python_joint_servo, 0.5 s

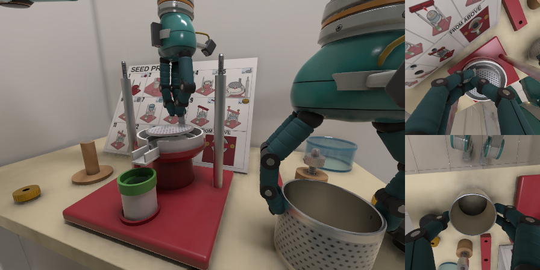R joints 126 38 -87 119 96 -77 2, 352 26 66, 0 0 -100, -26 97 0, 74, tips 0 -46 146, 12 45 147, -12 45 147. L joints 106 92 -63 131 -74 92 -48, 391 260 146, -1 1 -100, -38 -92 -1, 0, tips 0 5 144, 12 -5 146, -12 -2 144. Torso joints 363. Base. Head 34 15. Camera 169 53 174, 80 55 -26, 56 -83 0
right.servo_j([2.200, 0.659, -1.520, 2.073, 1.670, -1.338, 0.036])
right.gripper.move(0.074)
right.move_thumb(0.000, -0.046, 0.146)
right.move_index(0.012, 0.045, 0.147)
right.move_middle(-0.012, 0.045, 0.147)
left.servo_j([1.854, 1.614, -1.094, 2.281, -1.295, 1.599, -0.831])
left.gripper.move(0.000)
left.move_thumb(0.000, 0.005, 0.144)
left.move_index(0.012, -0.005, 0.146)
left.move_middle(-0.012, -0.002, 0.144)
torso.move(0.363)
base.move(0.000, 0.000, 0.000)
head.move(0.600, 0.262)

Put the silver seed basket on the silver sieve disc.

right.servo_j([2.199, 0.659, -1.521, 2.073, 1.669, -1.338, 0.036])
right.gripper.move(0.059)
right.move_thumb(0.000, -0.028, 0.144)
right.move_index(0.012, 0.031, 0.146)
right.move_middle(-0.012, 0.029, 0.145)
left.servo_j([1.840, 1.565, -1.116, 2.263, -1.320, 1.624, -0.792])
left.move_thumb(0.000, -0.008, 0.137)
left.move_index(0.012, 0.008, 0.140)
left.move_middle(-0.012, 0.006, 0.140)
head.move(0.597, 0.261)
